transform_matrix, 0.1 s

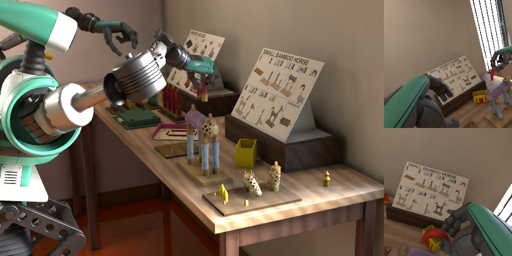R 577 -47 281, 29 38 -88, 96 -13 26, 10, tips 15 32 124, 23 60 125, 6 56 125, -10 42 56, -22 41 52. L 432 286 363, 30 -47 -83, -87 22 -44, 39, tips 15 -20 124, 24 -74 125, 6 -74 125, -10 -41 66, -21 -39 60. Base. Camera -84 -1596 635, 36 89 -28, 93 -38 -3
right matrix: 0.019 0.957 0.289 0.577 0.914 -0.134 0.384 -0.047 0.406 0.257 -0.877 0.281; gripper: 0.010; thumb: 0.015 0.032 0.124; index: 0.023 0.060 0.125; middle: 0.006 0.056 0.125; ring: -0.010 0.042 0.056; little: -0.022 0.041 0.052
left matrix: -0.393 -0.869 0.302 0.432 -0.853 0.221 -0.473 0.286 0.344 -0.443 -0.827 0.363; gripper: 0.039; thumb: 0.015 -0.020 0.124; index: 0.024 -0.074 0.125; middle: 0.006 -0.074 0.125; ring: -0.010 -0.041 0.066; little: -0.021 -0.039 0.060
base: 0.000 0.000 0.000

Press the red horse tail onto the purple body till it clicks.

right matrix: 0.051 0.952 0.302 0.575 0.913 -0.167 0.373 0.009 0.406 0.257 -0.877 0.287; gripper: 0.000; thumb: 0.015 0.038 0.122; index: 0.023 0.058 0.124; middle: 0.006 0.052 0.123; ring: -0.011 0.042 0.057; little: -0.021 0.041 0.052
left matrix: -0.393 -0.868 0.302 0.432 -0.852 0.221 -0.474 0.286 0.345 -0.444 -0.827 0.363; middle: 0.006 -0.073 0.125; ring: -0.010 -0.041 0.065
